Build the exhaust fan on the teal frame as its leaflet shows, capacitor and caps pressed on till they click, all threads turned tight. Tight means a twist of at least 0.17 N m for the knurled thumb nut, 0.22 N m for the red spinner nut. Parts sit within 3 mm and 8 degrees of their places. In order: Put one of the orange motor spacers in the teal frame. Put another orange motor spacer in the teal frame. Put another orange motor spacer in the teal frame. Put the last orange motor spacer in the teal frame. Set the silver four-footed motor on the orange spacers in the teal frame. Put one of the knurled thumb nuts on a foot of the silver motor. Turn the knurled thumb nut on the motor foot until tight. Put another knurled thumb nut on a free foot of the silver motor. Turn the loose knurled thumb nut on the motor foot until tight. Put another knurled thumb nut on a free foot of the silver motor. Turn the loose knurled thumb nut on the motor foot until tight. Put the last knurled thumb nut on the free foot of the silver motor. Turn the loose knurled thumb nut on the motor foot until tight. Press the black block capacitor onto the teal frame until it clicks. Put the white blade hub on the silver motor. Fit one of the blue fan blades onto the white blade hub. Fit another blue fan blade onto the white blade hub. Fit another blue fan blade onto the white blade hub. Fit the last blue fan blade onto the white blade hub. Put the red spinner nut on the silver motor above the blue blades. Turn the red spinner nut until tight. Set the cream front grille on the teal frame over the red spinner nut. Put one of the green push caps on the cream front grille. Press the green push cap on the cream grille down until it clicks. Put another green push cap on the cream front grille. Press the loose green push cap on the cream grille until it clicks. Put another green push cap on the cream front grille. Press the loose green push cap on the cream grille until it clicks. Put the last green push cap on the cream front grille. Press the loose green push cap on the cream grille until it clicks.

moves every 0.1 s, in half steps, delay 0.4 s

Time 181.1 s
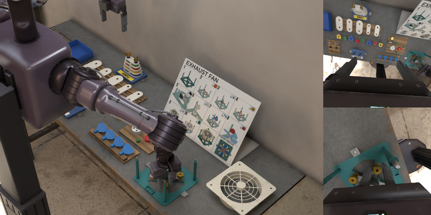C540 R497854551500600500411500455031e497731497 L446747672500600500573500431110e371668664

R498498500500606498500
R498498500500608500497
R498498500500608500500
R498498500500610500500
R498498500500610500500
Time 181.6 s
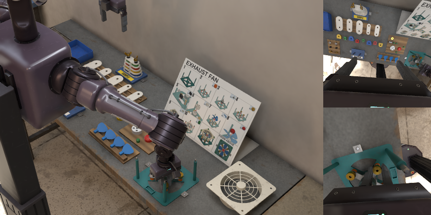C540 R497854551500600500410500457023e497730497 L446747672500600500573500431110e371667664

R498498500500602500508
R498498500500566500500
R498498500500528500500
R498498500500508500500
hold
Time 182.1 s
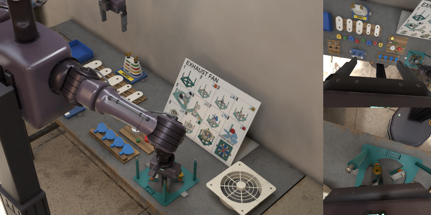C540 R497854551500600500417500556023e496732496 L446747672500600500573500431110e371668664

hold
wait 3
R496498501500454500500
R496498501500408500500e507496509
R498498500500392500500
R500498500500392500500
